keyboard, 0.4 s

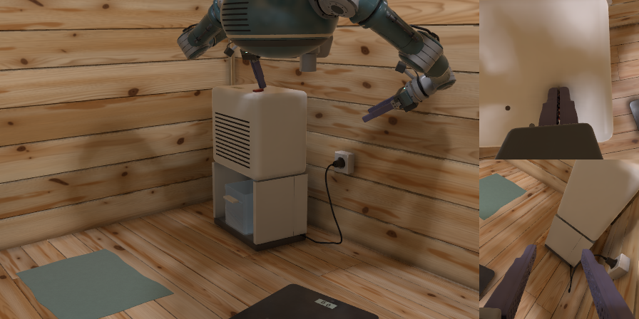R 379 256 1569, -71 51 48, 44 -21 87, 56. L 76 198 1883, 30 94 15, 53 -3 -85, 1. Camera 782, 0 24 97, 100 1 0

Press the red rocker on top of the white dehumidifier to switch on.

L> f2 z4
